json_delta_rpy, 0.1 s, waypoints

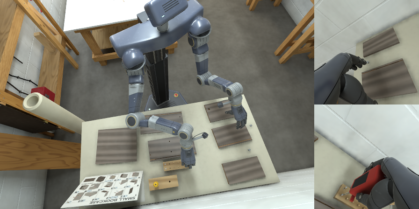R 636 -178 1003, 0 -1 -100, 94 -34 0, 35, tips 18 23 124, 24 73 126, 5 73 125, -13 65 122, -28 68 109. L 569 190 1000, 0 0 -100, -100 0 0, 96, tips 15 12 123, 21 -106 124, 4 -106 125, -13 -107 122, -28 -104 102. Base. Camera 664 -317 2031, -38 12 -91, 47 88 -8

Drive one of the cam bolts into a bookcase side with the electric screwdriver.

{"right": {"position": {"x": 1.0, "y": -3.9, "z": -8.4}, "rotation": {"roll": -0.9, "pitch": -0.1, "yaw": 0.5}, "grip": 0.20, "thumb": {"thumb_x": 5.0, "thumb_y": 50.0, "thumb_z": -26.0}, "index": {"index_x": -4.2, "index_y": -33.5, "index_z": -13.1}, "middle": {"middle_x": -0.3, "middle_y": -19.7, "middle_z": -7.2}, "ring": {"ring_x": 0.1, "ring_y": -3.9, "ring_z": -1.2}, "little": {"little_x": 0.1, "little_y": 0.5, "little_z": 0.0}}, "left": {"position": {"x": -0.3, "y": 0.0, "z": -0.4}, "rotation": {"roll": 0.0, "pitch": -0.1, "yaw": 0.0}}, "base": {"forward": -0.2, "left": 0.4, "turn_left": 0.0}}
